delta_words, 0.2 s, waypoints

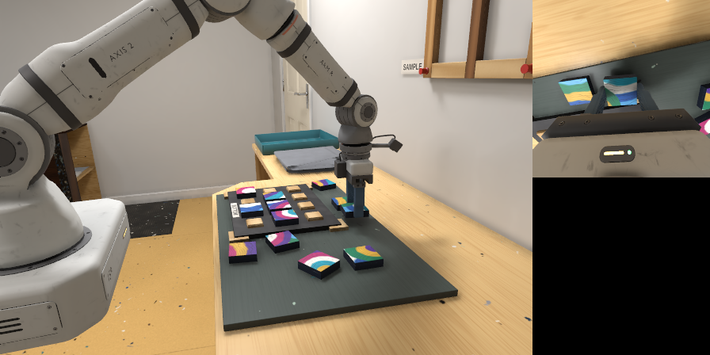R 191 313 776, 0 100 0, 3 0 -100, 53. Base. Camera 1156, -2 28 96, 100 6 0

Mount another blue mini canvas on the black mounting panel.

R left 10 up 20 away 10 cw 10 close 8 B500500501
